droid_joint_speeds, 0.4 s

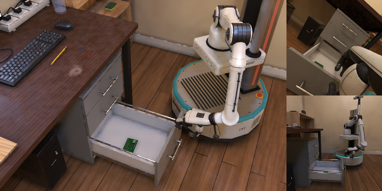R joints -66 67 95 -82 77 140, 432 329 336, 25 -24 -94, 67 -65 35, 24, tips 24 35 154, 24 99 157, 9 62 105, -14 57 94, -31 55 84. Torso joints 219. Camera 1042 1329 1722, -25 -68 -69, -94 35 -1

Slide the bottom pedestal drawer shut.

[-0.18, 0.69, -0.73, 0.06, 0.26, -0.07, 0.82, 0.000, 0.000, 0.000, 0.000, 0.000, 0.000, 0.000, 0.000, 0.000, 0.000, 0.000, 0.000, 0.000, 0.000, 0.000, 0.000]
